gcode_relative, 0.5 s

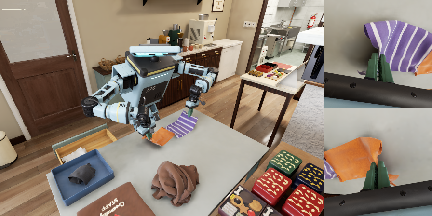R 410 -298 881, -1 21 -98, 3 -98 -22, 4. L 405 100 881, 0 -21 -98, 4 -98 21, 5. Base. Camera 1145 -833 1649, -65 56 -51, 66 76 0

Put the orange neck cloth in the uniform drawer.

T1 G91 G1 X-5.8 Y24.5 Z35.2 A3.0 B0.1 C-0.3 S3.2
T2 G91 G1 X-0.6 Y-22.7 Z30.6 A-2.8 B0.1 C0.0 S3.0
